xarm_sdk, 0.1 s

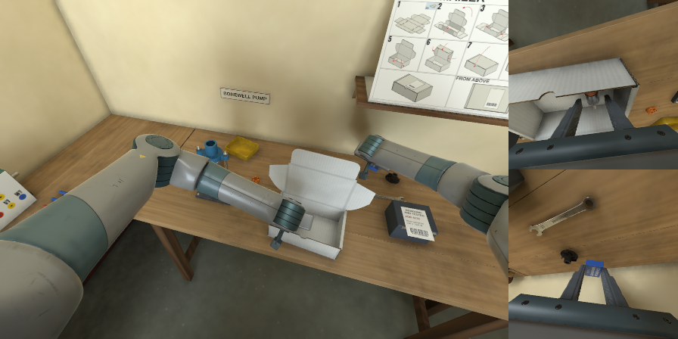R 884 -384 76, 55 -41 -73, 59 81 0, 39. L 605 -57 36, 54 -13 -83, 24 97 0, 54. Base. Camera 139 11 728, 70 10 -71, 15 -99 0
right.set_servo_cartesian([884.2, -384.1, 76.0, 180.0, 43.3, 143.7])
right.set_gripper_position(258)
left.set_servo_cartesian([604.6, -57.4, 36.2, 179.8, 33.8, 166.3])
left.set_gripper_position(361)
base.move(0.0, 0.0, 0.0)

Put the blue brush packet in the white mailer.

right.set_servo_cartesian([847.4, -414.4, 124.2, 180.0, 43.2, 146.3])
right.set_gripper_position(244)
left.set_servo_cartesian([603.8, -54.4, 99.7, 179.7, 31.8, 166.2])
base.move(-0.1, 0.1, 0.0)
